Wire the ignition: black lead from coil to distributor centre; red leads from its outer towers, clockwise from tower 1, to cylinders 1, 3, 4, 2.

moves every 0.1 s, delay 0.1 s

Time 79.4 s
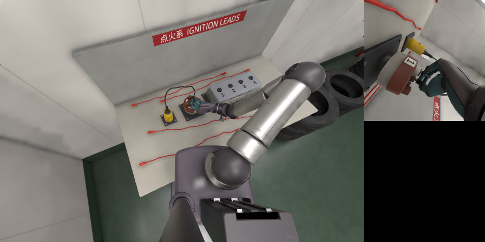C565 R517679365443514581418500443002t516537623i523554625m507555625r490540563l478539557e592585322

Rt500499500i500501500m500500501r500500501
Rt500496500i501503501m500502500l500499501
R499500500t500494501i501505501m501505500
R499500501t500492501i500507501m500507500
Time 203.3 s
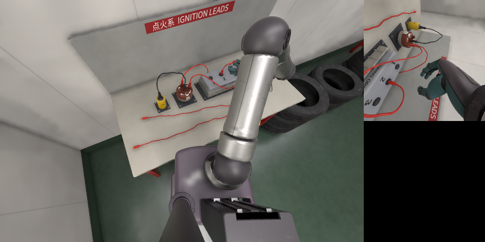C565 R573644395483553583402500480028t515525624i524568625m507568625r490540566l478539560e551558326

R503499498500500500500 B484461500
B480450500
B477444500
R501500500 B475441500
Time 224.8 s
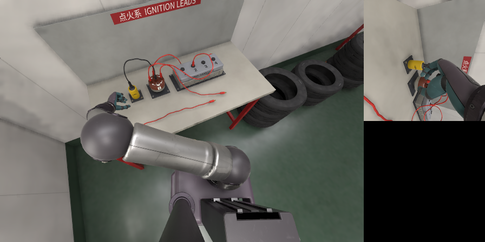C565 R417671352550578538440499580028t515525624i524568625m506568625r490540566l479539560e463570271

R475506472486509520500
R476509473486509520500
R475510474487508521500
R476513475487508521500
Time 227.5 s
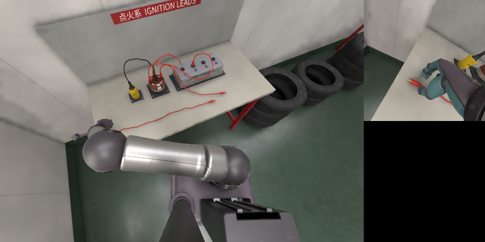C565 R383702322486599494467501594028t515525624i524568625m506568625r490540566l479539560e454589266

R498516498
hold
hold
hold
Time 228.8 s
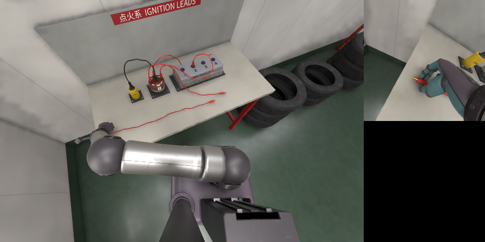C565 R382708322485599496467499594014t515532624i524560625m506561625r490540566l479539560e453594265

Rt500504499i500499499m500499499
Rt501511497i499497498m500497498r500500498l500501498
Rt502518494i498495497m499494497r500500497l500500497
Rt502518494i498493498m499493497r500500497l501500497
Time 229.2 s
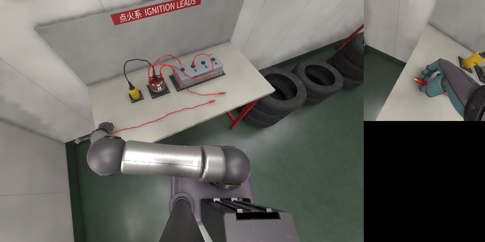C565 R382708322485599496467499594012t515533624i524559625m507560624r490540565l479539559e453594265

Ri499492498r500500497l501500497
Rt502515495r500500497
R502497500r500500497l500500498
R502494500r500500497l500500498
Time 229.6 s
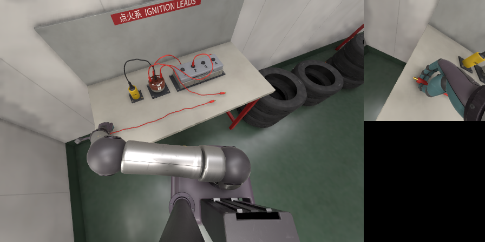C565 R382708322485599496467499594011t515534624i524559625m506560624r490540561l479539555e453594265

R501484499
R501473500t501516495r500501497l500501498
R501468499
R501469500
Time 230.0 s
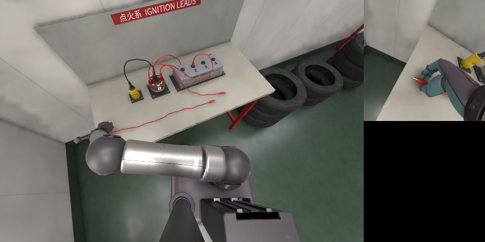C565 R382704321485599495467499594011t515534624i524559625m506560624r490540558l479540553e454589265

R501478499i498492497r500501499l500501499
hold
hold
Rr499501499l500501499
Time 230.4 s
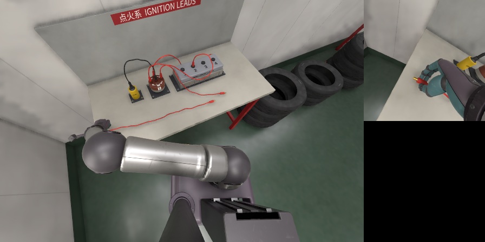C565 R382697321485599495467499594011t514534624i523559625m506560625r490541557l478541552e456585266

hold
hold
R504497501500498500500
R506494503500495500500
R511488507500490500500
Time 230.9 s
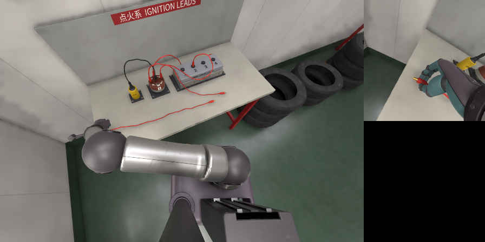C565 R382697322486599495465500594011t514534624i523559625m506560625r490542556l478542551e456584266

R516482510500486500500
R522476514500481500500
R526472517500477500500
R528470518501475499500
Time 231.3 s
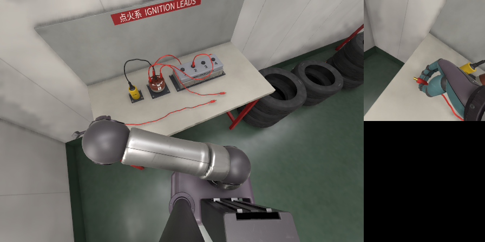C565 R388691325487599493450500587011t515534624i523559625m506560625r490542556l478542551e460575272

R528470518503474497500
R526471517505475495500
R525473516508476493500
R524476515510478492500
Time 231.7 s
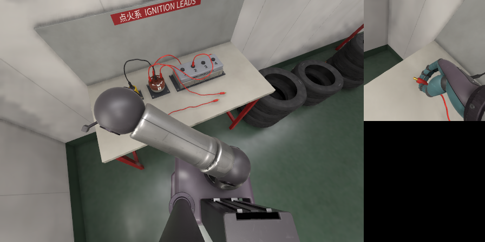C565 R395683331493600494429499571011t514534624i523559625m506560625r490542556l478542551e470565286

R524478514512479491500
R524479514513479491500
R525481514514479491500
R526482515515479491500
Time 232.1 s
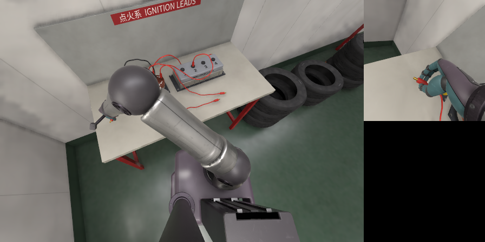C565 R403677336502600507415498553011t514534624i523559625m506560625r490542556l478542551e478559291

R526483515516479492500
R527485516517480493500
R527486516517480494500e491493462
R528488516517480495500e483499453
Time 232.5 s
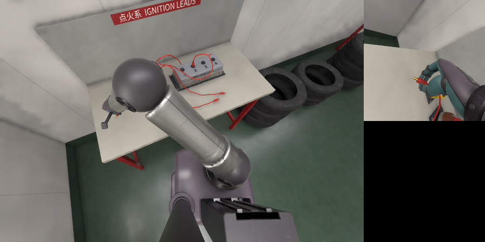C565 R410672342506597524406498533011t515534624i523559625m506560625r490542556l478542551e479555286

R529488516517480496500
R529489518517480497500
R529489519518480498500
R529489521518479499500
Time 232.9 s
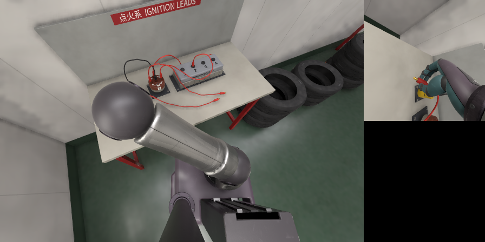C565 R419669348503591542401498512011t515534624i523559625m506560625r490542556l478542551e474556274

R530491521519480500500
R531493523519481501500
R532495525520484502500
R534497528522488503500
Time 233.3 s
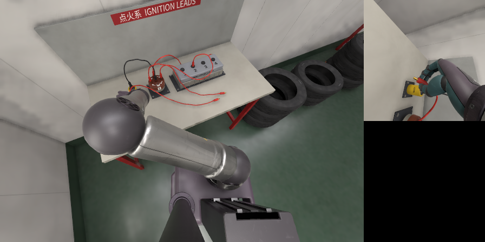C565 R427666355492581558400497491011t515534624i523559625m506560625r490542556l478542551e470560270

R535498532524492503500e477533501
R536500535525495504500e474540503
R536501538526498504500
R536504540527500505500
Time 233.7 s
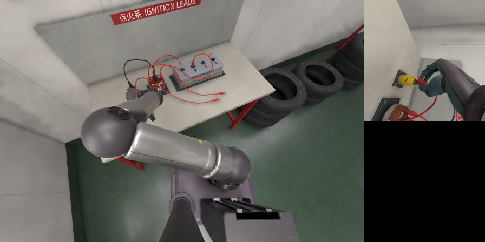C565 R437666366485565575401496483011t515534624i523559625m506560625r490542556l478542551e463570271

R535506541528501505500
R534509542528501505500
R532511543528501505500
R531513545526501505500
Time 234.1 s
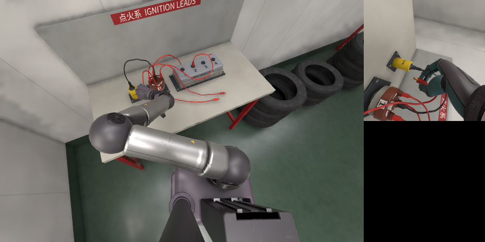C565 R446667379482540590402496483011t514534624i523559625m506560625r490542556l478542551e456587278

R530515547524502505500e496565541
R529516546520502504500
R526516543516501503500
R522514536511501502500
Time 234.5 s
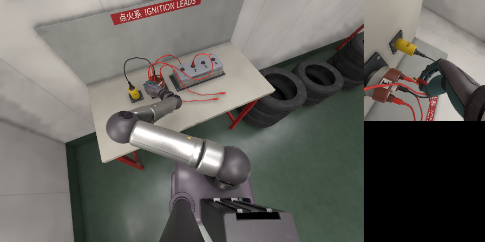C565 R455671394482519597402495483011t514534624i523559625m506560624r490542556l478542551e456605291

R517512528
R511509517503500501500
R506507509
hold
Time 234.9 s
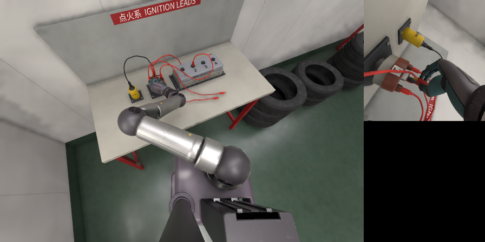C565 R459674401483513598402495483011t515534624i523559625m506560624r490542556l478542551e458611298

R501502501
hold
hold
hold
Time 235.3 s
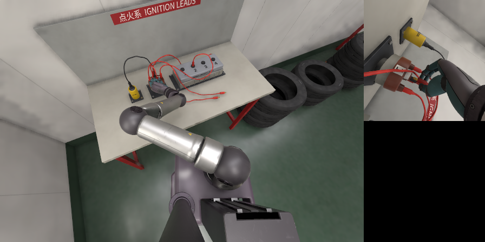C565 R459675401482513598402495483011t515534624i523559625m506560624r490542556l478542551e458612298

hold
hold
R501500499
R501502500
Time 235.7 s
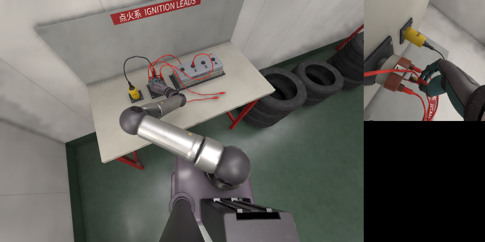C565 R459675401482513598402495483011t514534624i523559625m506560624r490542556l478542551e458612298

R501505500499500500500
R502507500
R502507500
R502507499
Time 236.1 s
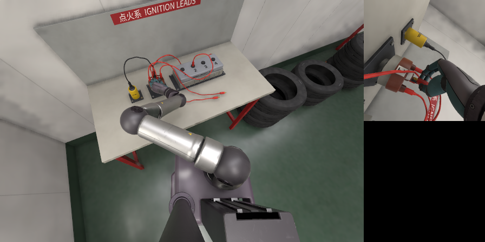C565 R459677402482514597402495483011t514534624i523559625m506560624r490542556l478542551e458613299

R501506499
hold
R501503499
hold
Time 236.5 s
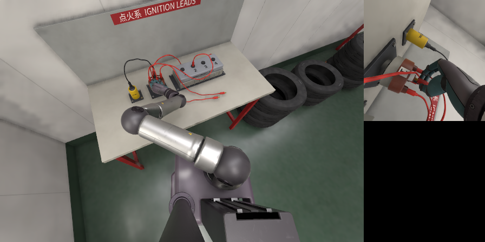C565 R459678402482514597402495483010t514534624i523559625m506560624r490542556l478542551e458614300

hold
hold
R502504500498500503500t505529487i498485494m500486494r500501501l501499501
R503506500496500506500t509546472i496475488m499478488
R504508500496500509500t511552463i495471484m498473484
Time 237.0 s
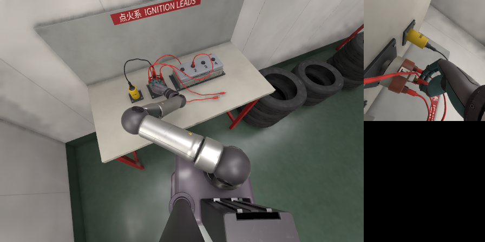C565 R458679402482514597402493483009t513535624i523558625m507560625r490542557l478541551e459614301

R505510499496500511500t511552462i495470483m498472483r500500499l500501500
R505510499497501512500
R504512499497501513500m498471482
R504512499497501512500t513550463i495470483r500501499l500500499
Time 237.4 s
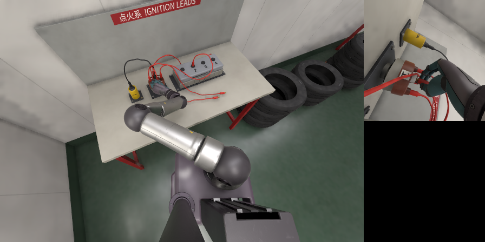C565 R459680402480515597403481483008t511537623i523558625m506561625r490543556l478542551e461616304

R504513499497501511500
R503514499t514550463i495471484
R503514499497500504500
hold
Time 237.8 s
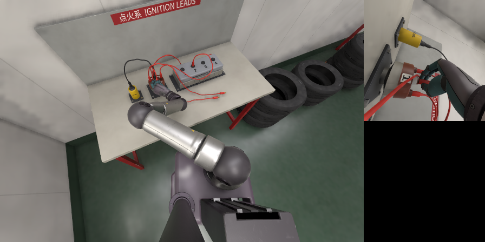C565 R459682402479514597406470484006t508538622i524557625m506562626r490543556l478542551e462617307

R504509499498500499500
R503506500500501492500
R502501500502501484500e492500486
R502498500504501479500
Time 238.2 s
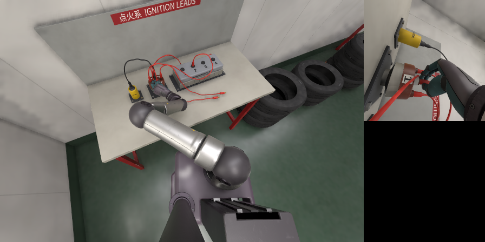C565 R458682402479514597406471483006t508538622i524556625m506562626r490543556l478542551e462617306

R501496500505501478500
R501495500504501483500
R501495500
Rm498472482
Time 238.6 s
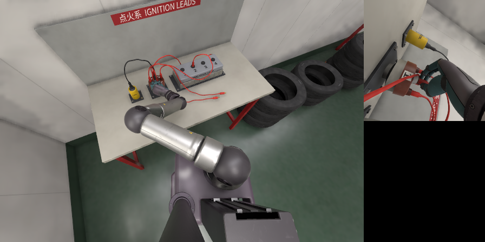C565 R459682402482514597402491483007t512537623i524558625m506560626r490543556l478542551e459617301

hold
hold
Rt510551462m497472483
hold
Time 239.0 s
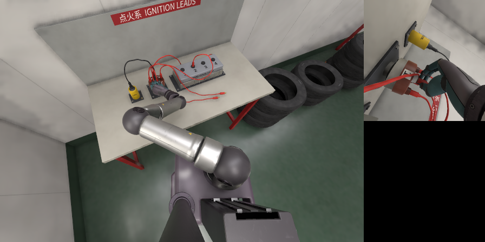C565 R459682401482515597402494483007t513537623i525558625m507560626r490543556l478542551e459616300

hold
Rt503530486i496485494m498485493
R501497499500500500500t501500500i500499500m500499500
Rt500498500i500502500m500502500
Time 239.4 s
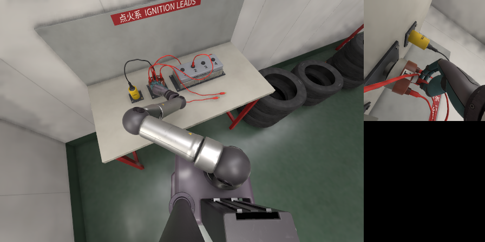C565 R459682401483515597402494483009t513536623i524559626m506561626r490543556l478542551e459616300

R501497499t500496499i501504499m501504499
R502498496t500490500i500510500m500509499r500499502l500499501
R502497491t501489501i500510500r500496504l501498505
R504495480t502493501i499505500m500503500r500499505l501499504
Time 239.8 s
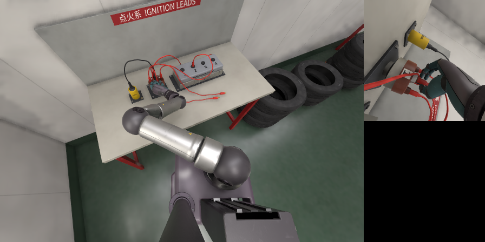C565 R459681401483515597402494483027t513526624i525568625m507569626r490542558l478541552e459616299

R506492468t501499501r500499503l501498504
R508487456499500500500r500501504l501499504e489485473
R509481449498500499500l500499504e487478465
R510470449494500496500m499500500r500501503e488464459
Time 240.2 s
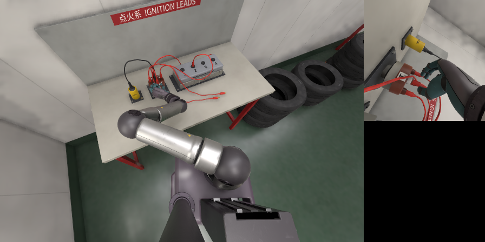C565 R461678390483516597402494483029t515525625i524569625m507569626r490541563l479539558e456611293

R509458454489500494500r500500502l500500502
R507446464484499492500
R506437473480499493500r500499501
R505432482477500494500r500499501
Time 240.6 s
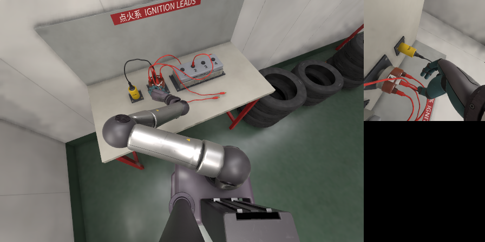C565 R462664378483529594402499483029t515525625i524569625m506569626r490541565l478539560e455593281

R505431488477500495500e529414469
R505441493481501496500
R505455496486501497500
R504473497491501498500
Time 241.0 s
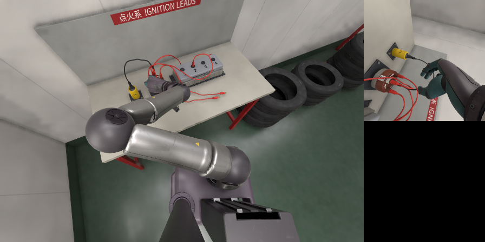C565 R463647375485549586401499483029t515525625i524569625m506569626r490540566l478539560e463570273

R503485499
hold
hold
hold
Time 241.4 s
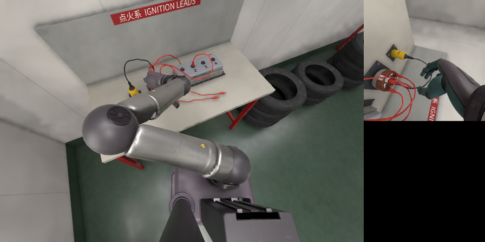C565 R464643375486553584401500484029t515525625i524569625m506569626r490540566l478539560e465566272

hold
hold
B503496500
B508489500
B515481500
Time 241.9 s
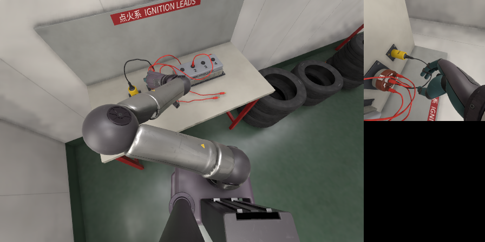C565 R464643375486553584401500484029t515525625i524569625m506569626r490540566l478539560e466566272

B521473500
R502500501 B526465500
B530458500
B534453500
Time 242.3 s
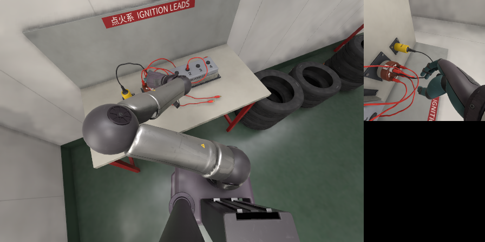C565 R464643375486553584401500484029t515525625i524569625m506569626r490540566l478539560e466566272

B538449500
B541445500
B542442499
B543441499
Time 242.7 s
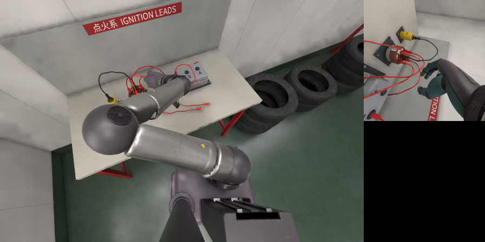C565 R464643375486553584401500484029t515525625i524569625m506569626r490540566l478539560e466566272

B543441500
B542443500
B540445500
B538448500
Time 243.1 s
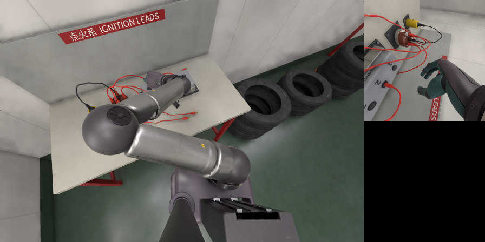C565 R463643375486553584401500484029t515525625i524569625m506569626r490540566l478539560e465566271

B535453500
B531459500
B526465500
B521472500
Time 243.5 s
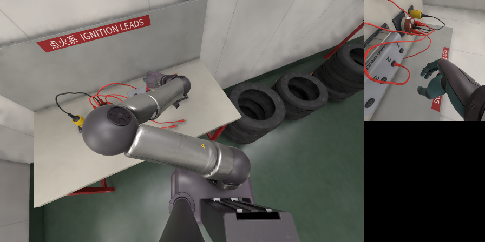C565 R463643374486553584401500484029t515525625i524569625m506569626r490540566l478539560e465566271

B515479500
B509488500
hold
hold
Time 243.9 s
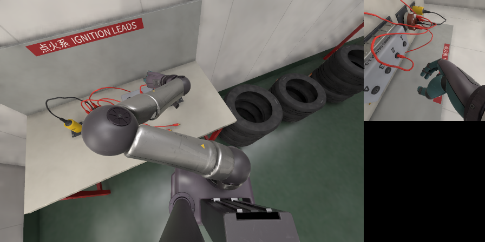C565 R463643374486553584401500484029t515525625i524569625m506569626r490540566l478539560e465566271

hold
hold
hold
hold
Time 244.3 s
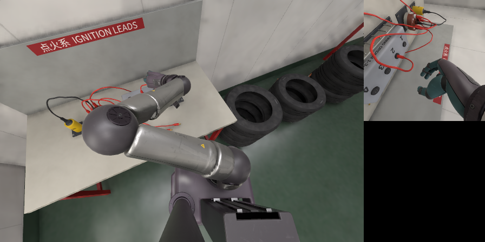C565 R464643375486553584401500484029t515525625i524569625m506569626r490540566l478539560e465566272

hold
hold
R502500496498500500500
R503500491495500499500
R504501484491500497500
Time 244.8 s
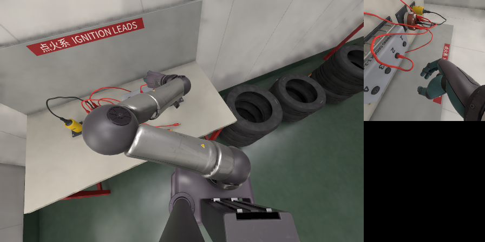C565 R464643374486554583401500484029t515525625i524569625m506569626r490540566l478539560e466565271

R505502476486500495500
R507504470482500492500
R507505465479499490500e516478481
R507506464479496488500
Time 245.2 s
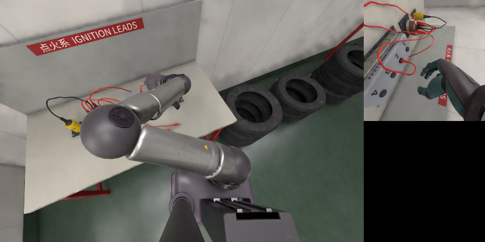C565 R465645367489566575401503483029t515525625i524569625m506569626r490540566l478539560e470559267

R508507466480493487500
R507507469482489486500
R507507473484485486500
R506508474485482485500
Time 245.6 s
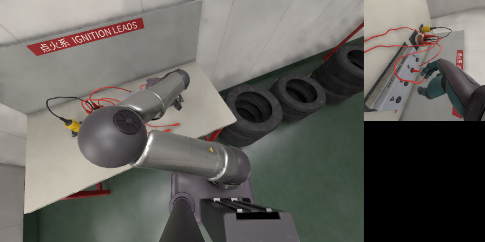C565 R467648357494580559404512475029t515525625i524569625m506569626r490540566l478539560e473555265

R507509476486481485500
R506510477486480485500
R506512478487480485500
R505513478487480486500
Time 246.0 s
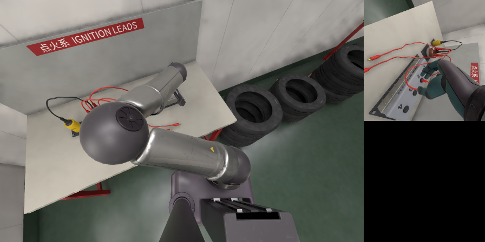C565 R468651349497589546414521454029t515525625i524569625m506569626r490540566l478539560e473556267

R505515479488480486500e487516508
R504516480488480486500
R504518481487479486500
R503519482487479486500
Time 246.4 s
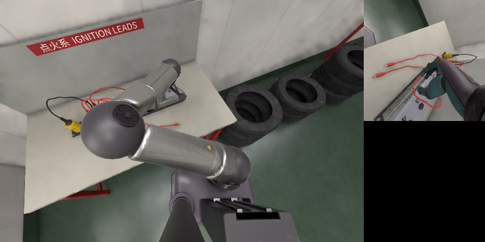C565 R470656343502594534429526434029t515525625i524569625m506569626r490540566l478539560e469561270

R503520484487479486500
R503522485487480487500
R502523486487480487500
R502524487487479488500
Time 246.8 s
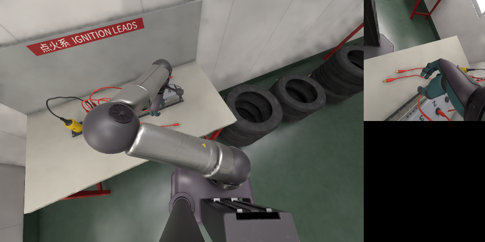C565 R470662337510597523449524417029t515525625i524569625m506569626r490540566l478539560e465567274

R502525488487478489500
R502526489488477492500
R503528490489476494500
R503529490490475497500
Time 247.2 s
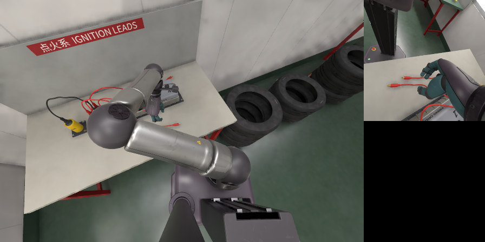C565 R471670334516598513472517406029t515525625i524569625m506569626r490540566l478539560e461575278

R503531490490475498500
R503533490491475499500
R502535490491476500500e489529505
R502537490493478500500
